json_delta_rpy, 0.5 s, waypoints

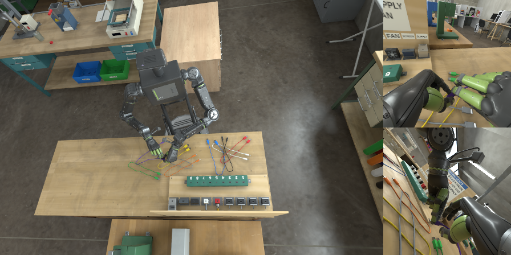R 462 -173 105, 71 3 -71, 63 43 65, 24, tips 15 27 125, 24 66 126, 6 66 125, -10 40 66, -22 39 60. L 484 -148 79, -20 -63 -75, -97 22 7, 0, tips 17 -35 125, 18 -56 125, 6 -45 62, -10 -43 56, -22 -42 51. Base. Camera 1019 145 1492, -46 -3 -89, 23 96 -15

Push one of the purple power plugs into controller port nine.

{"right": {"position": {"x": 12.3, "y": 4.7, "z": -14.0}, "rotation": {"roll": 1.8, "pitch": 2.6, "yaw": 3.3}, "thumb": {"thumb_x": 0.5, "thumb_y": 0.4, "thumb_z": 0.5}, "index": {"index_x": 0.0, "index_y": -0.1, "index_z": 0.0}, "middle": {"middle_x": 0.0, "middle_y": 0.4, "middle_z": 0.2}, "ring": {"ring_x": 0.0, "ring_y": 0.1, "ring_z": -0.7}, "little": {"little_x": 0.1, "little_y": 0.0, "little_z": 0.1}}, "left": {"position": {"x": 0.4, "y": -0.5, "z": -0.2}, "thumb": {"thumb_x": 1.9, "thumb_y": -14.3, "thumb_z": -4.9}, "index": {"index_x": 1.3, "index_y": 13.4, "index_z": -5.5}, "middle": {"middle_x": 0.0, "middle_y": 0.0, "middle_z": -0.1}, "ring": {"ring_x": -0.2, "ring_y": 0.5, "ring_z": -0.1}, "little": {"little_x": 0.6, "little_y": 0.9, "little_z": 0.4}}, "base": {"forward": -0.1, "left": -0.1, "turn_left": 0.0}}
